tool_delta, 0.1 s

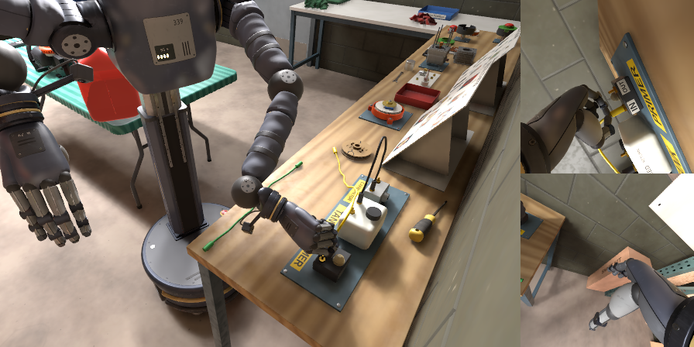R -294 355 349, 0 100 0, 56 0 -83, 96, tips 15 -12 123, 21 106 124, 4 106 125, -13 107 122, -28 104 102. L 170 549 450, 93 29 22, -21 -6 98, 0, tips 19 -39 107, 20 -53 109, 7 -45 63, -10 -43 56, -22 -42 51. Base. Camera 626, 0 63 77, 100 0 0

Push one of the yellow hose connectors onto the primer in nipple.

R500500500 L499500500500500500500t500492495i501509494r500500500l500500500 B500500500
